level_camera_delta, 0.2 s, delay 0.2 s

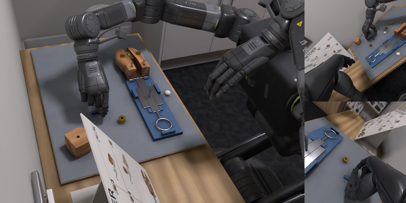R -89 674 661, 0 100 -1, 36 -1 -93, 41, tips 15 7 125, 15 82 126, 6 43 69, -10 40 61, -21 39 55. L 238 509 596, 0 100 0, 95 0 30, 96, tips 15 12 123, 21 -106 124, 4 -106 125, -13 -107 122, -28 -104 102. Camera 718, 6 70 71, 100 -9 0

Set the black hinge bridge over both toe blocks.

R527468542500546500485t501518499i502483498m500500496r500501496l500501497 L500500501
